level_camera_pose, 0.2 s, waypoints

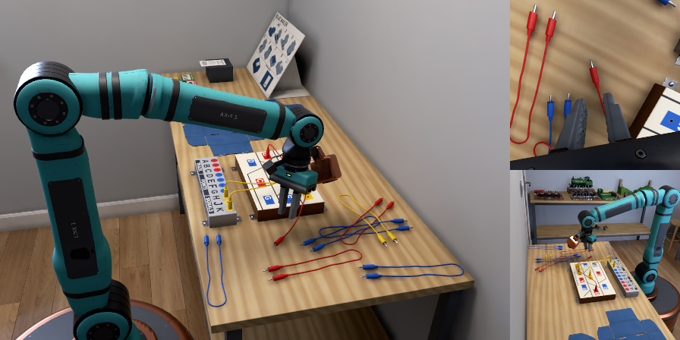R 88 719 1015, -12 98 -16, -77 1 63, 22. Camera 1604, 0 51 86, 100 -1 0
R522680504488598484423501563022

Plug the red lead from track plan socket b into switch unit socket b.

R521683503488598485422500563022
